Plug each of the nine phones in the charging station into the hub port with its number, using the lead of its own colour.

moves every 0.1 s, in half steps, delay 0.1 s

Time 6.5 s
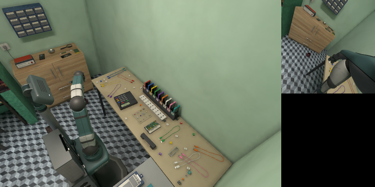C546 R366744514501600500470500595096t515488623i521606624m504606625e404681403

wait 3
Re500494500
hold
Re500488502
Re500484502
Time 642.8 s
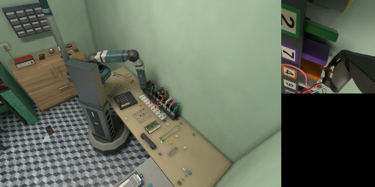C546 R568765500570532436570484569000t517535605i519555608m506545563e488663514

R500506496542512540500
R498508498538514536500
R496508500524510522500
R492508501509504509500
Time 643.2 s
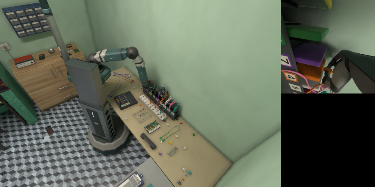C546 R568766499556559442578485560000t516535605i519555608m506545563e486653514

hold
hold
R494510503471488477500t506518490i506478482
R494510505451482459500t506518489i506478481
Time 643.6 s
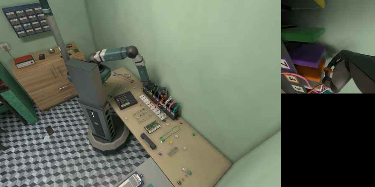C546 R568766499553563444580485558000t516535606i519555608m506545563e486652513

R494510505480492484500i506477481
R496510500520506520500
R496510496540514534500i506478482
R496510496538516532500
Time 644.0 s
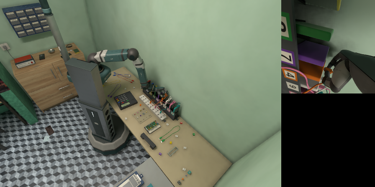C546 R568766500562551440575484564000t517535606i519554607m506545563e487656514

R494510501514506515500
R494512503489494495500
R492512503481492488500
R492512505483492488500
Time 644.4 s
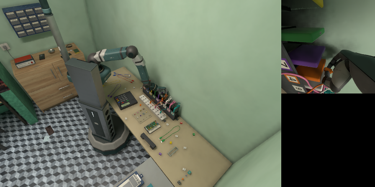C546 R568766499553563443580485558000t517535606i519554607m506545563e486653513

hold
hold
hold
R496512500480494484500
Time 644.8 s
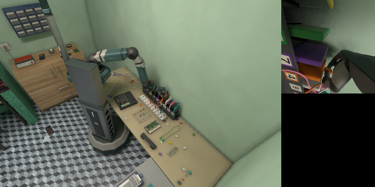C546 R568766499559555441577485562000t517535606i519554607m506545563e487655514

R496514500467490471500
R496514500491498495500
R498512498525508524500
R498512496542516536500
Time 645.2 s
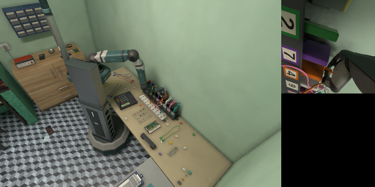C546 R568766500564547439574485565000t518535605i519554607m506545563e487657514

R496514496540518532500
R494514499513506513500
R494516501487494493500
R492516501481490488500t504520487i505479485
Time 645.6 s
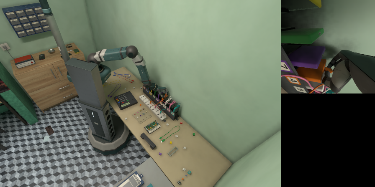C546 R568767499551566445581484556000t517535605i519554607m506545563e486652513

R492516501483492490500
hold
R494516501498498498500
hold
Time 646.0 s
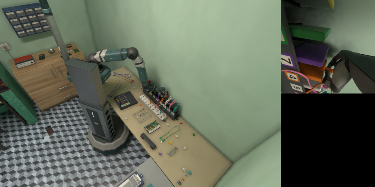C546 R568767499558556441577485562000t516536605i519555607m506545563e487656514

hold
R498506500t503515491i504482489
R500498500t501505497i501493497
R500496500t500499500i500501500
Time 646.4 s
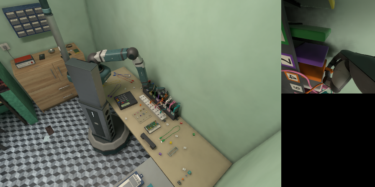C546 R568767499559555441577485562000t516536605i519555607m506545563e487656514

R500496500t500496501i500502500
R500488500t500495501i500504499
R500476498t500494500i499506499m500499505
R498472498t501496500i499506500m500498507
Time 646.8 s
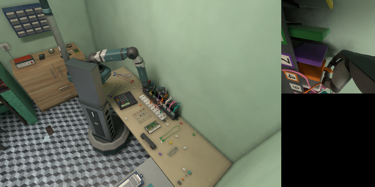C546 R568766499559555441577485562005t516532606i518558608m506545563e486654514

R498476498500500500500t501500500i499503500m500498507
R500486498t501502500m500500506
Rm500500505
R500500500
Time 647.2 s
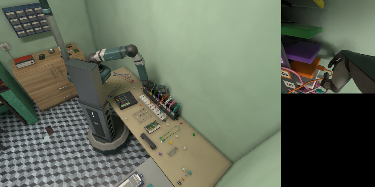C546 R567761499558555441577485562009t517530606i518564607m506543571e485650514

hold
hold
R485480514500498500500
R468456523500496500500
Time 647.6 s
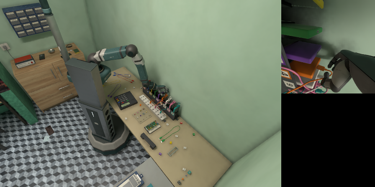C546 R567760500559555441577485562008t517531606i518564607m507543574e485650514

R452434517
R440422502500500500500
R426428486500504500500
R415440477500506500500
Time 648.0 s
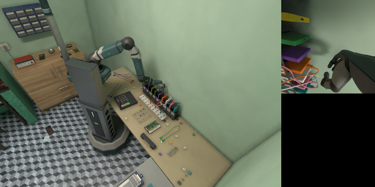C546 R556745502559555441576485563008t517531606i518564607m507543574e479636516

R408462484
R407480494
R424492500500502500500
R446498500
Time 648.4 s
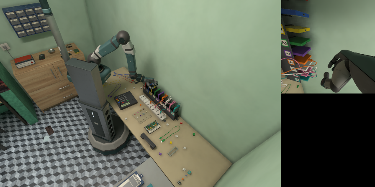C546 R535738501558555440578485561008t517531606i518564607m507543574e470623514

R472502499
hold
hold
hold
hold
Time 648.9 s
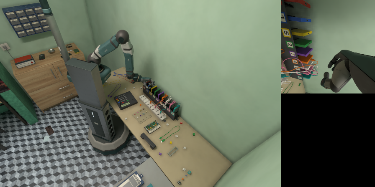C546 R531738501558555440578485561008t517531606i518564607m507543574e469622514

B496500501
B488500502
B478500504
B470500507
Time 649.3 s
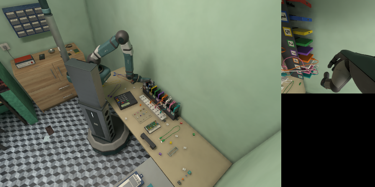C546 R530738498558555440578485561008t517531606i518564607m507543574e469622512

B462500509
B455500510
B448499511
B443499512
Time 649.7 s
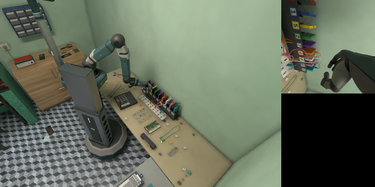C546 R524738485559555441576485563008t517531606i518564607m507543574e463622499

B438499511
B435499511
B432499513
B431499513
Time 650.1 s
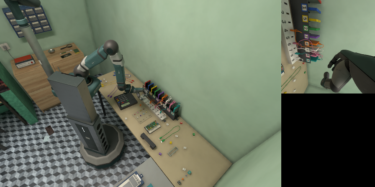C546 R515738464561555444574485566008t517531606i518564607m507543574e454622476

B430499513
B432499513
B434499512
B436499512
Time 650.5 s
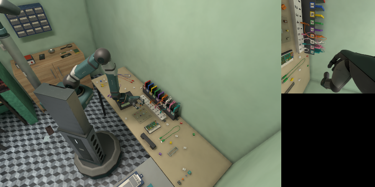C546 R506738440564555446571485569008t517531606i518564607m507543574e444622450

B440499511
B446499510
R500500502 B452500508
B459500507
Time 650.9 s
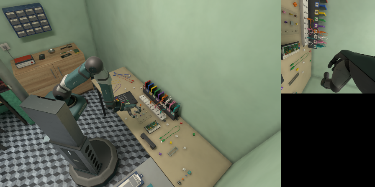C546 R500738420565555449569485571008t517531606i518564607m507543574e437622427

B467500507
B475500506
B483500503
B492500502
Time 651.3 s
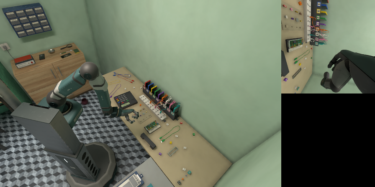C546 R496738409566555450568485572008t517531606i518564607m507543574e433622414

B501500502
B509500503
B518500506
B526500509
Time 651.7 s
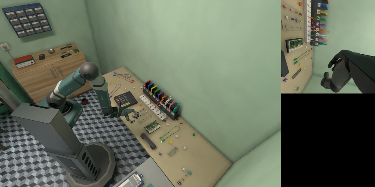C546 R497738411567555450567485573008t517531606i518564607m507543574e433622414

B534500512
B541500514
B547501517
B553501519
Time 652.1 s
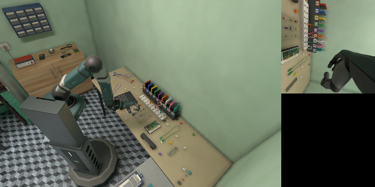C546 R499738432568555452564485575008t517531606i518564607m507543574e435622430

B558501519
B563501519
B566501522
B569501523
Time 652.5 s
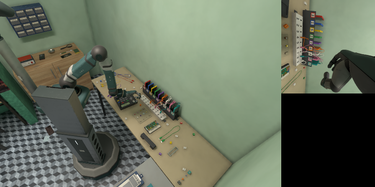C546 R501738465571555457560485579008t517531606i518564607m507543574e438622458

R498500502 B570502524
B570502524
B569502522
B568501521
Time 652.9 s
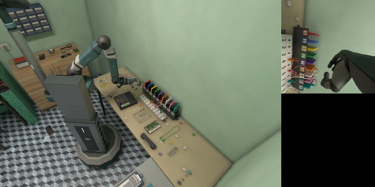C546 R501738506574555462554485583008t517531606i518564607m507543574e439622494

B566501520
B562501520
B557501520
B552501518
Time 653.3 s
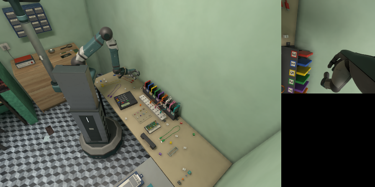C546 R499738546577555467548485587008t517531606i518564607m507543574e437622534

B547501515
R500500498 B540501513
B532501510
B525500507
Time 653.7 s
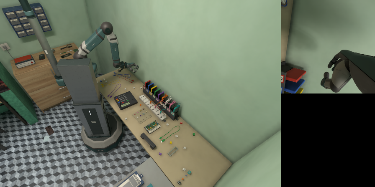C546 R496738567578555470544485588008t517531606i518564607m507543574e435622550

B517500504
B508500503
hold
hold
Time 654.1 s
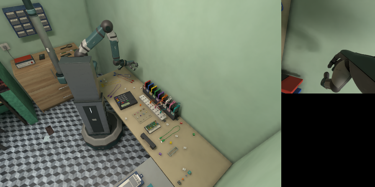C546 R495738575578555471543485589008t517531606i518564607m507543574e434622559

R485510494489496507500t500498500i500502500
R469524491478492516500
R454536485466488524500
R443544478459482528500
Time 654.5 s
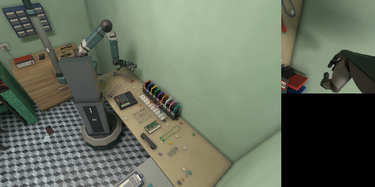C546 R490742573575558468540499591010t517529606i518565607m506543574e433621559

R437550476455478533500
R435552477456474537500
R433552475458472539500
R435552475460470538500
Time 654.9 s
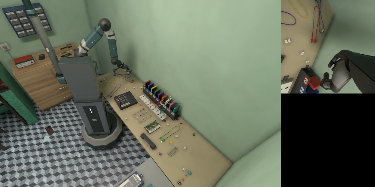C546 R474755567565565460515541590010t517529606i518566607m506543574e430618559

R435552477462466538500
R435552477466466540500
R433552477468466542500
R433552475472464541500
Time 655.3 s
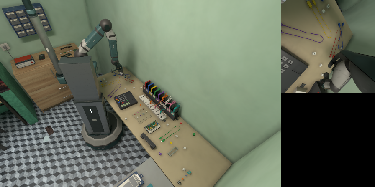C546 R459766561555572458477562575010t517529606i518566607m506543574e433622561

R435552475474462543500
R433554477477460545500
R433554477481462546500
R435552475483462546500
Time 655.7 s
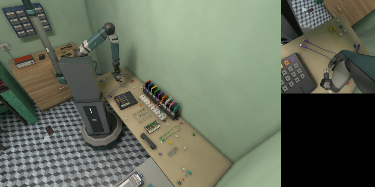C546 R446777557545580459441560554011t517529606i518566607m506543574e437628563

R435552473487462548500
R435552473491464549500
R435552473493466549500
R437550474497468549500
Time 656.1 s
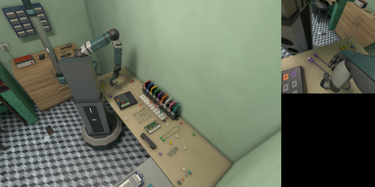C546 R431789551525589462411537528011t517529606i518566607m506543574e444642566

R445544478499474544500
R454536481500480538500
R465526488501486528500
R477516492502490518500
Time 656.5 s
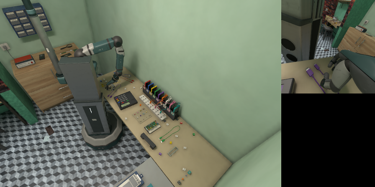C546 R418798547503594465401507511011t517529606i518566607m506543574e450659567

R487510495
R496504496500498504500
hold
R500500500
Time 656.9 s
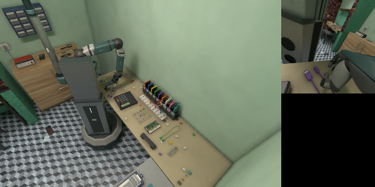C546 R416800546498594466400500507011t517529606i518566607m506543574e451664567

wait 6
R500500502
hold
R500500500
hold
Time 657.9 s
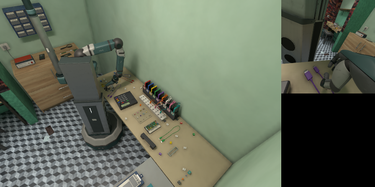C546 R416800546498594466400500507011t517529606i518566607m506543574e451664568

R500502496500502500500
R495518474500514500500
R491532453500526500500
R491536455502526500500
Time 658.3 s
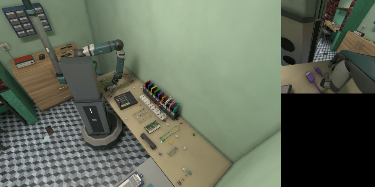C546 R415804541494594466402500517011t517529606i518566607m506543574e454668559

R493532471500518500500
R491524491
R488516503500498500500
R485508508500492500500
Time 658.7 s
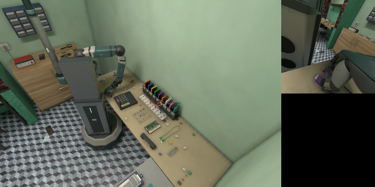C546 R412809538492594467403500524011t518529606i518566607m506543574e456673553

R479506508500490500500t499499501
R477508508500490500500
R481508508500490500500
R488508505500492502500
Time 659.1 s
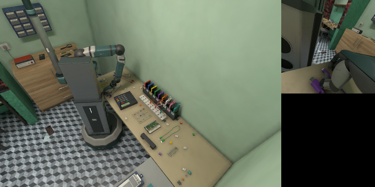C546 R409809539495594466402501518011t519528606i518566607m506543574e455674558

Rt498500500
hold
hold
hold
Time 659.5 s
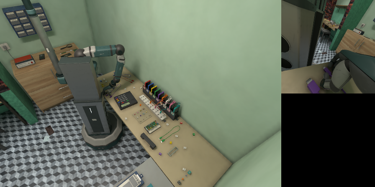C546 R408810540495594466401500516011t517528606i518566607m506543574e454675560

R500500500512488499500t499504500i500497500
R498498500522478500500t500505499i500496499m500500499
R498498500522478500500t501511496i502490496m500500497
R498500500520482498500t502516492i503485492
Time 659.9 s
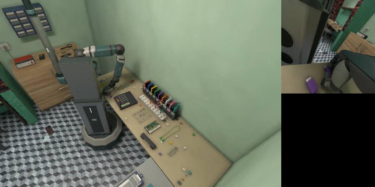C546 R408810540498597476400499506006t517532606i518563607m507543573e454674559

R500500500512488499500t502512494i502489494m500500497
Rt501507498i501493498m500500497
Rt501504498i501495498m500500497
Rt500502499i500497499m500500497
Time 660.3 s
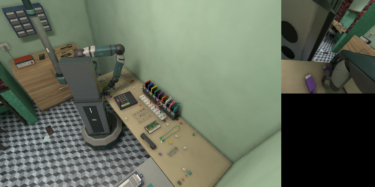C546 R408810540500599483400500499001t518536605i518560606m507543569e455673558

Rm500500497
R502506500t500508496i501492496m500500497
R502510500t501513493i502488493
Rm500501498
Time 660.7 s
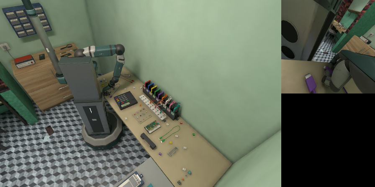C546 R408811540500599483400500499001t518536604i518559606m507543566e455673558

Rt501515493i503485493m500501498
hold
Rm500501499
R500506500t501515492
hold
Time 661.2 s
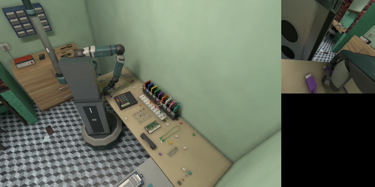C546 R408811540500599483400500499001t518536605i518559606m507545563e455673558

hold
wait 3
R500506500490510501500
R502506500478520504500
R502506502472526505500
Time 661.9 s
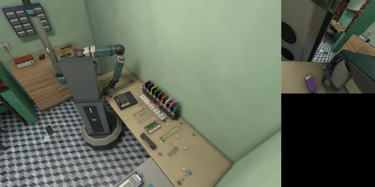C546 R408811540498597478400499504001t518536605i518559607m507545563e455674558

R502506500470528503500
R502506500468528503500
R502506500466528504500
R500506502466526506500
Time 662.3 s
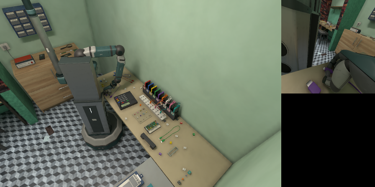C546 R408810539488590458403499524001t517536605i518559607m507545563e454677561

R502506500467526510500
R502508500465524514500
R502506500465522514500i503485490
R500502500471518511500
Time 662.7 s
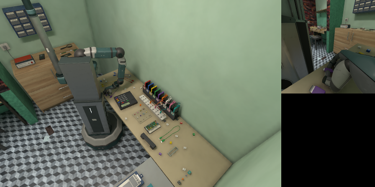C546 R407810539472575440409499541001t517536605i518559607m507545563e454684562

R498494500481512508500
R498484500490506505500
R500480500
R500486500
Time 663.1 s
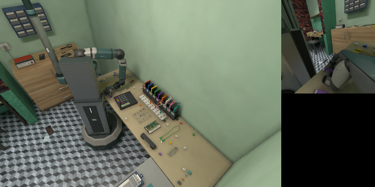C546 R407807539464566434412500548001t517536605i519559607m507545563e453687562

hold
hold
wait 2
R500490500t503517490i503482487
R500482502498500498500t504520488i504480485
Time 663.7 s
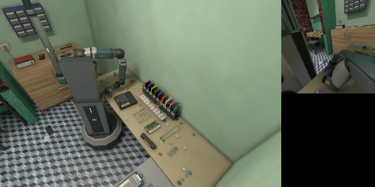C546 R407806538464566434412500548001t517536605i519559607m507545563e453686562

R502482504496502496500t504521487i504479484
R507480505493504493500t504523486i505478483
R509470507491506491500i505478484
R509458509489506489500
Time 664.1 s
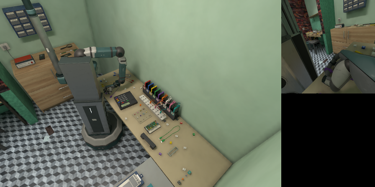C546 R408802539465565433413504549001t518536606i518559607m507545563e454681562

R513456513484510482500
R520458516477516476500
R524458520475522472500
R526458521475526468500
